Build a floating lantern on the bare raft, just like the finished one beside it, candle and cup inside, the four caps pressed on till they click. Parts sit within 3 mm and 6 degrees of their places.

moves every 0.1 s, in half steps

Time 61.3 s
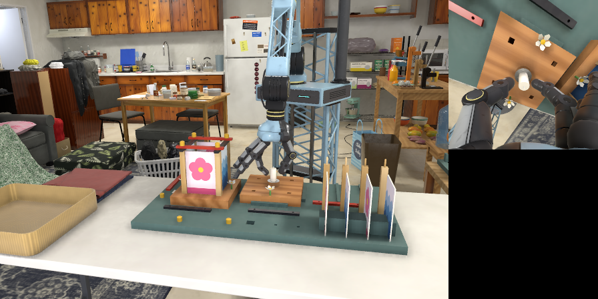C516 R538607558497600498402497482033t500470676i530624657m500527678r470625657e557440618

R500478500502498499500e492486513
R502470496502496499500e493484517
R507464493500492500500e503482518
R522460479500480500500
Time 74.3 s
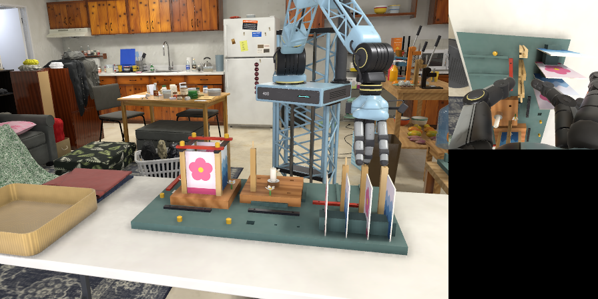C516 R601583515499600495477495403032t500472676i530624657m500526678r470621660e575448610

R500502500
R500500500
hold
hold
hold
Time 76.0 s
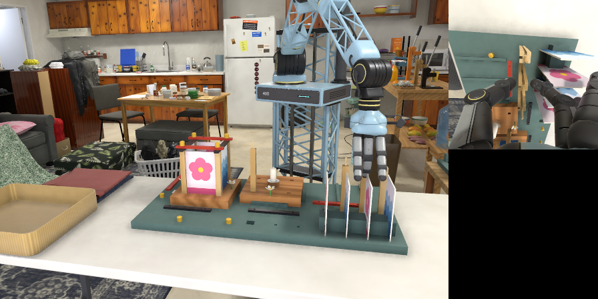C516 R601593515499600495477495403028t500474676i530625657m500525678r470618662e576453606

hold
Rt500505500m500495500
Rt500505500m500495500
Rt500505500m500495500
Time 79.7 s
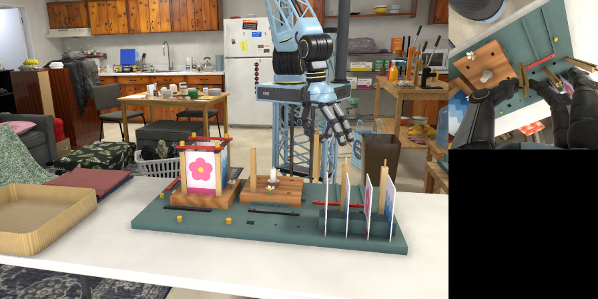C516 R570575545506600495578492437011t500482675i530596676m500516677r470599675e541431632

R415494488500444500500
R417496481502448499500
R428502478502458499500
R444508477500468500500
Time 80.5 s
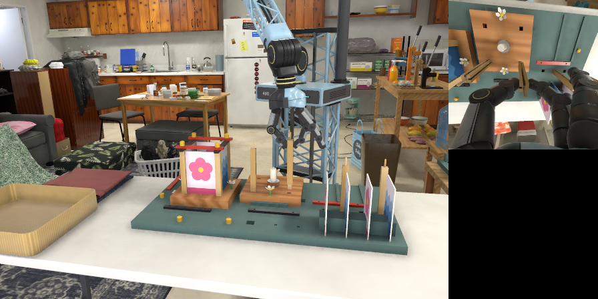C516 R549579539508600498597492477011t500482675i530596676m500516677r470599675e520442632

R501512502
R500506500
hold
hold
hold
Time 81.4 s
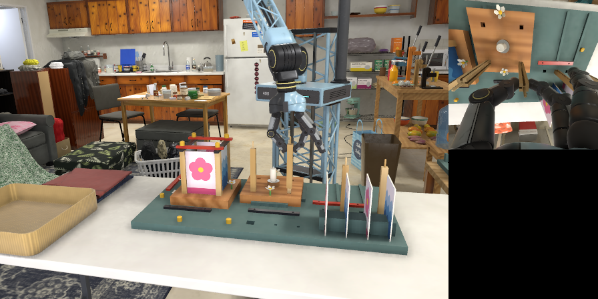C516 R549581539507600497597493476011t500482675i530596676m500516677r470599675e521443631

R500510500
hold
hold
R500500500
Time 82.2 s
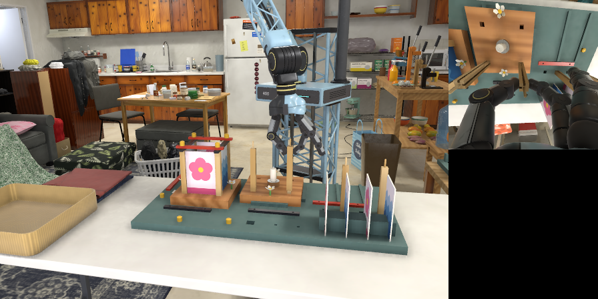C516 R549583539507600497597492476011t500482675i530596676m500516677r470599675e520444630

R500512500
R500512500
R501508502
R501506502t500518492m500471486
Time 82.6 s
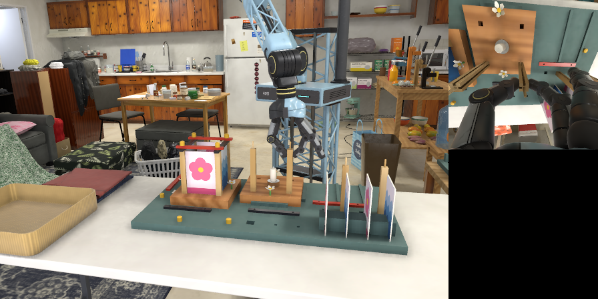C516 R549586539507600497597492476011t500482675i530596676m500516677r470599675e520445629

Rt500506498m500489496
R500500500t500499500m500500501
Rm500501500
Rt500499500
Rm500500499
Rt500497499m500502499
Rt500493500i500510495m500506500r500508495
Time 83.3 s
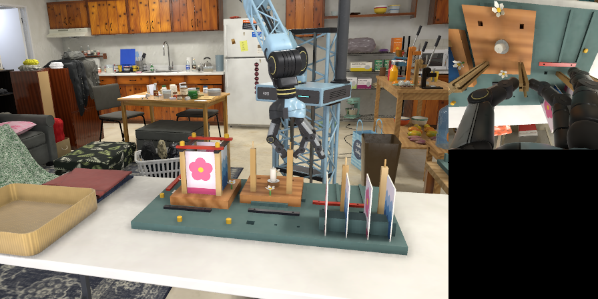C516 R549586539507600497597492476016t500480675i530596676m500519678r470599675e520445629

Rt500491500i500517490m500507500r500514491
Rt500494501i500517490r500519487
Ri500515490m500502500r500515489
Ri500513490r500512491
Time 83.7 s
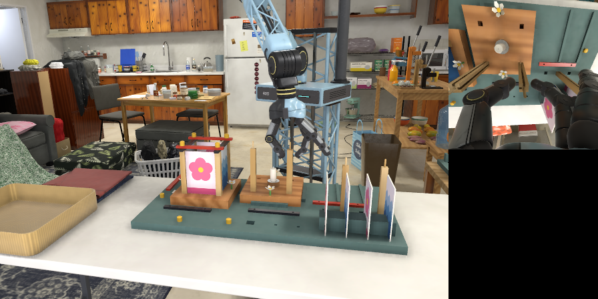C516 R549586539507600497597492476031t500472676i530614666m500526678r470617663e520445629

Ri500510492r500507494
Rr500504496
Ri500503497r500501499
R500498500i500501499m500501500r500505496
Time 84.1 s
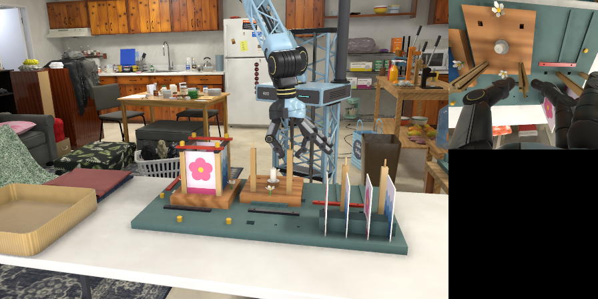C516 R549586539507600497597492476031t500472676i530624658m500526678r470620661e520445629

R500486500i500501499r500505496
R500474500i500504496
R498462501i500504497
R500456500
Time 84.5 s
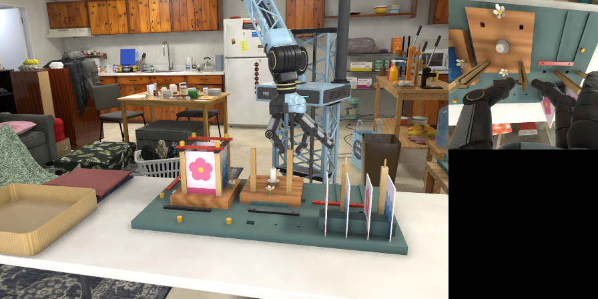C516 R549581539507600497597492476032t500472676i530623659m500527678r470624658e521443631

R503452498i500502498
R511454495
R523462488
R538472480
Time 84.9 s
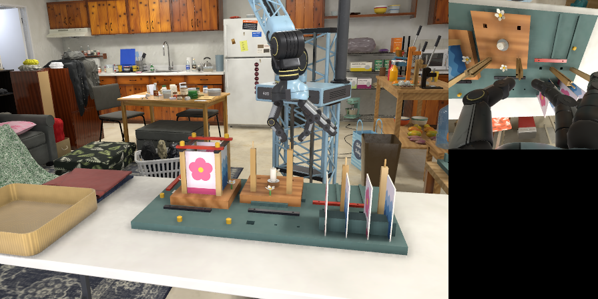C516 R550572539507600497597492476032t500472676i530625656m500527678r470623658e523439634

R553484471501500502500e522508476
R565496468
R570510464
R572520463
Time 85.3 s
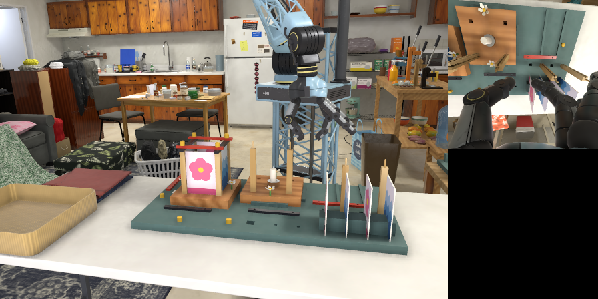C516 R565570531506600498597493476032t500472676i530625656m500527678r470623658e529442627

R571526461500498503500
R570530464
R567532466
R559534470
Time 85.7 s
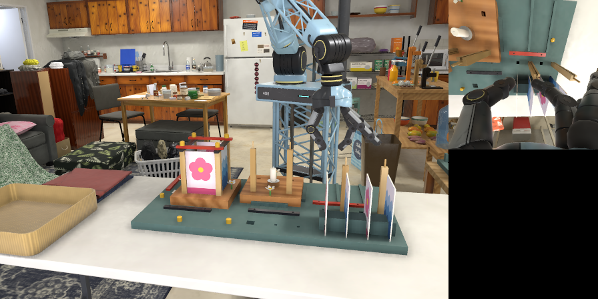C516 R578576524505600499597495477032t500472676i530625656m500527678r470623658e538449616

R547530476
R533524484
R519516492
R509508496
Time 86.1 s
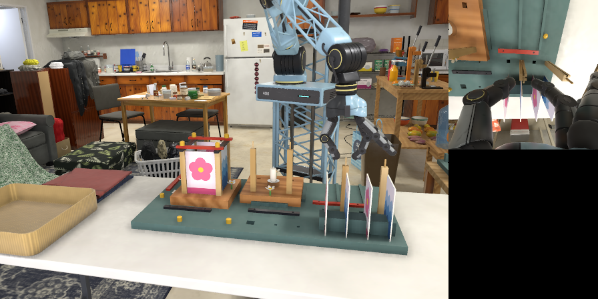C516 R587582519505600498597495477032t500472676i530625656m500527678r470623658e543454610

R503502498
hold
hold
hold
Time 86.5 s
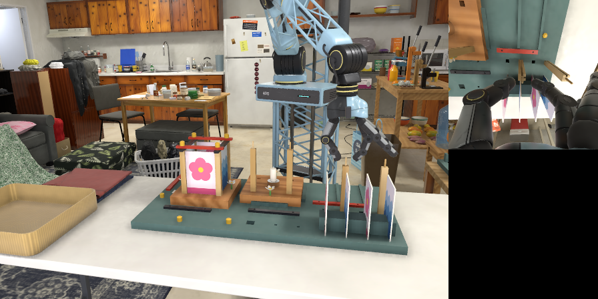C516 R588583518505600498597494477032t500472676i530625656m500527678r470623658e543454610

R500508500
R500518500
R500530500
R500538503t500501500m500499500
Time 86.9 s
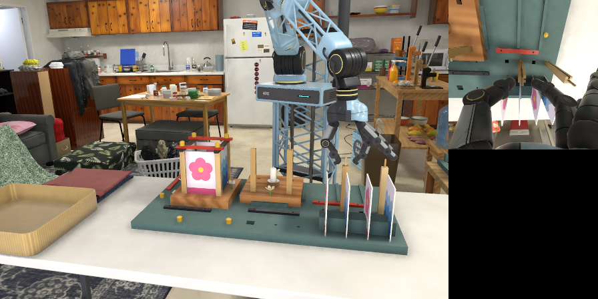C516 R588585518505600498597494477032t500472676i530625656m500527678r470623658e544456609

R498536501t500502500i500499501m500498500r500501499
R497528500t500505499i500496504m500492498r500499501
R498516501t500501500i500499500m500498500r500502498
R501508502t500504499i500499501m500495499r500501499
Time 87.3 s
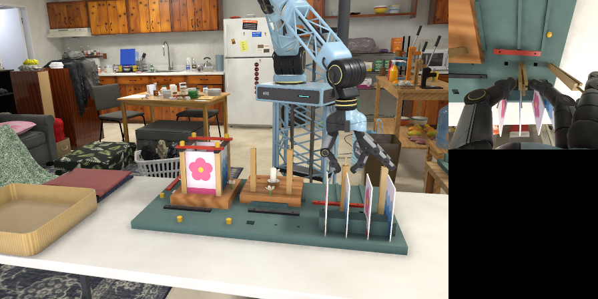C516 R588593518505600498597494477024t500475675i530623659m500522677r470623659e544459607

Rt500499500i500502498m500503501r500502498
Rr500503497
Rt500500501m500501501r500503497
Rt500504501m500496501
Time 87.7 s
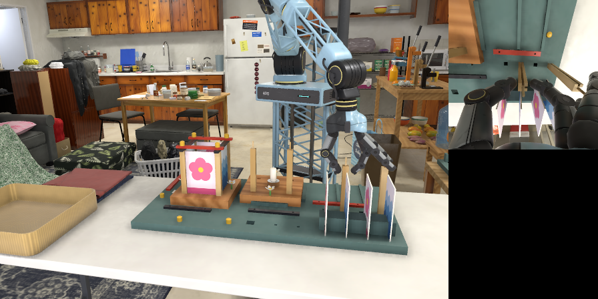C516 R588593518505600498597494477026t500474675i530624657m500524678r470622659e544460607

hold
Rt500505500m500495500
Rt500506500m500494500r500503497
Rt500506500m500494500
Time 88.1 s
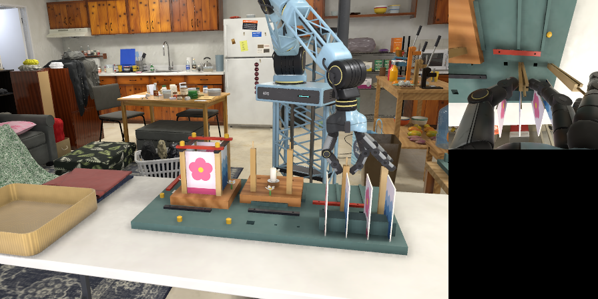C516 R588593518505600498597494477016t500479676i530625657m500519678r470622660e544460607

Rt500501499m500498499
Rt500509496i500497503m500484493r500501499
Rt500519491i500493506m500470484r500498502
Rt500526487m500462478r500494504
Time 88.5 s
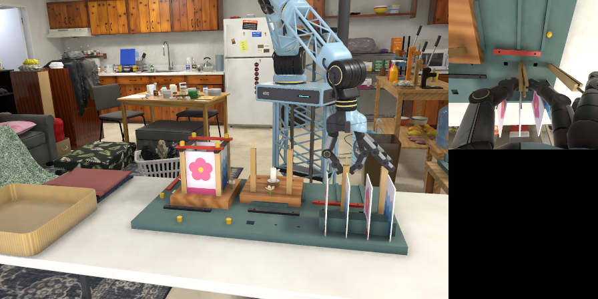C516 R588593518505600498597494477013t500481676i530624658m500517678r470620661e544460607

Ri500492506r500493506
R498494501i500492506m500463480r500492506
R498488501i500492506r500492505
R500480500i500492505r500493505
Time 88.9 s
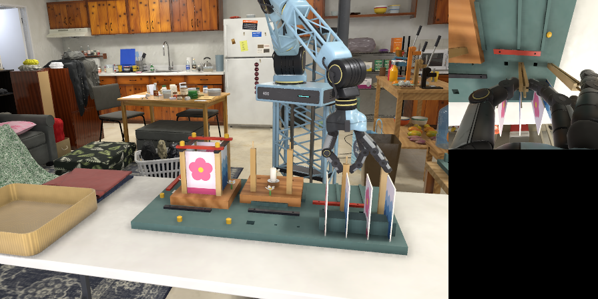C516 R588592518505600498597494477011t500482675i530614666m500516677r470612667e544459607

R500472500i500492505r500494504
R500470500i500492505r500494503
R498474501i500492505r500498501
R498484501i500493504r500498501
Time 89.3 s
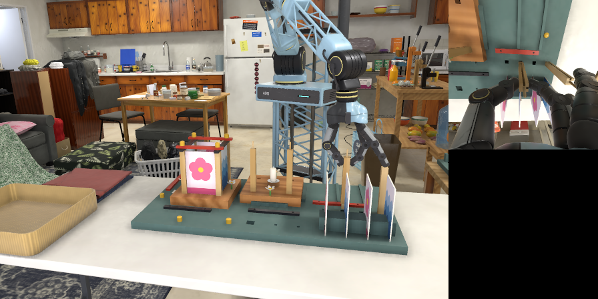C516 R588587518505600498597494477011t500482675i530604672m500516677r470603673e544456609

R500492500i500496502r500496502
R500496500i500498501r500496502
hold
Ri500498501r500497501
hold
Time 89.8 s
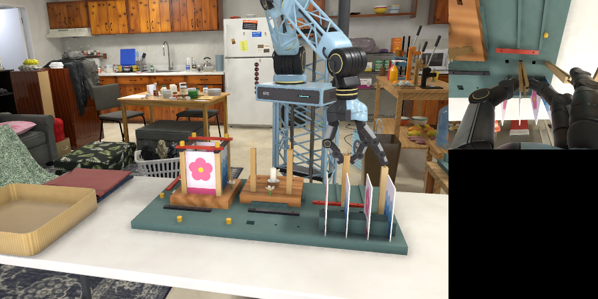C516 R588585518505600498597494477011t500482675i530599675m500516677r470600674e544455609

R498498501501502502500
R497486507501504502500r500496501
R495472514500506500500
R485466531500516500500
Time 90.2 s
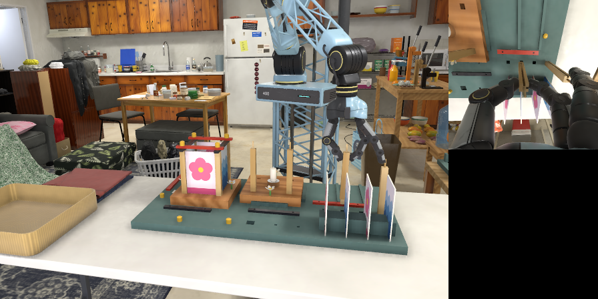C516 R587582520505600498596495474011t500482675i530597676m500516677r470595676e544453611

R473466549500528500500e486450545
R464470566500538500500
R453472576499544498500
R447476580500548497500
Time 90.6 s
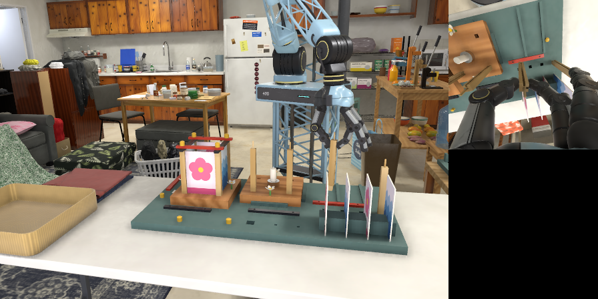C516 R580576533504600496586494449011t500482675i530597676m500516677r470594676e542440623

R444480580502550499500
R439484576502550499500
R438484572502550499500
R432488566503550500500
